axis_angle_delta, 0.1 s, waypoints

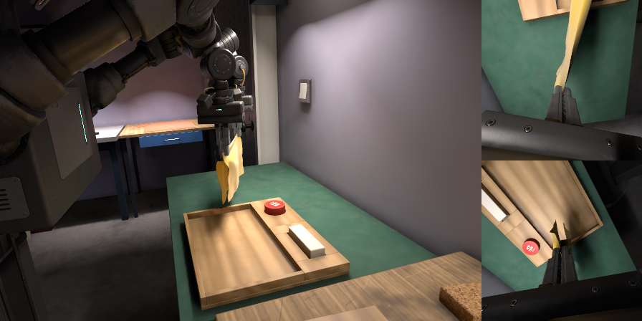R 463 41 218, 0 1 -100, -94 33 0, 3. L 544 274 217, 0 0 -100, -94 33 0, 2. Base. Camera 362 -684 393, 19 95 -27, 98 -21 -6

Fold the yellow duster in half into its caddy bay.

right position: -0.1 0.0 0.0; rotation: -0.83 -0.43 -0.36 0.4; gripper: 0.6
left position: 0.0 0.0 0.0; rotation: -0.23 0.62 0.75 0.5; gripper: 0.0
base: 0.0 0.0 -0.1
